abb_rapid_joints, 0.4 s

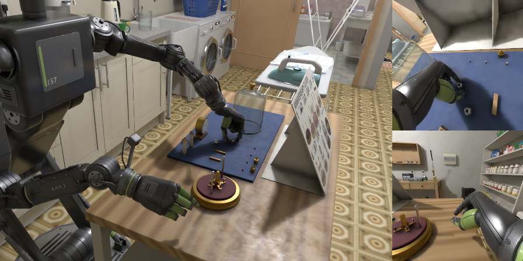R joints 13 13 -15 105 4 -38 51, 589 -128 77, 58 50 -64, 82 -36 46, 0, tips 15 37 124, 16 57 126, 6 44 75, -10 40 66, -21 39 59. L joints 57 53 -68 99 33 -78 92, 550 315 25, 9 -11 -99, -75 -67 0, 12, tips 15 -27 124, 15 -67 126, 6 -43 74, -10 -40 66, -22 -39 59. Torso joints 436. Base. Camera 814 -677 596, -34 81 -47, 91 41 6
T_ROB_R: MoveAbsJ [12.7,13.0,-14.8,105.2,4.4,-38.3,51.2], vmax, fine, tool0;
T_ROB_R: g_MoveTo 0.0;
T_ROB_R: Set_thumb [15.0,36.8,124.4];
T_ROB_R: Set_index [16.1,56.5,125.6];
T_ROB_R: Set_middle [6.1,43.6,74.8];
T_ROB_R: Set_ring [-9.8,40.1,66.4];
T_ROB_R: Set_little [-21.3,39.3,59.3];
T_ROB_L: MoveAbsJ [56.7,53.1,-68.5,99.2,33.1,-77.9,92.3], vmax, fine, tool0;
T_ROB_L: g_MoveTo 12.3;
T_ROB_L: Set_thumb [14.7,-27.5,124.3];
T_ROB_L: Set_index [15.1,-66.6,125.6];
T_ROB_L: Set_middle [6.2,-43.0,74.1];
T_ROB_L: Set_ring [-10.1,-39.9,65.9];
T_ROB_L: Set_little [-21.7,-39.4,59.2];
Set_torso [436.3];
Set_base [0.0,0.0,0.0];

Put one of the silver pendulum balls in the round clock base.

T_ROB_R: g_MoveTo 0.4;
T_ROB_R: Set_thumb [14.9,36.9,124.4];
T_ROB_R: Set_index [15.8,56.7,125.7];
T_ROB_R: Set_middle [6.1,43.7,74.9];
T_ROB_R: Set_ring [-9.8,40.9,66.0];
T_ROB_R: Set_little [-21.1,39.3,59.3];
T_ROB_L: g_MoveTo 5.4;
T_ROB_L: Set_thumb [14.7,-32.1,124.4];
T_ROB_L: Set_index [15.0,-60.7,125.5];
T_ROB_L: Set_middle [6.1,-43.2,74.4];
T_ROB_L: Set_little [-21.4,-39.4,58.6];
Set_base [-0.1,0.0,0.0];
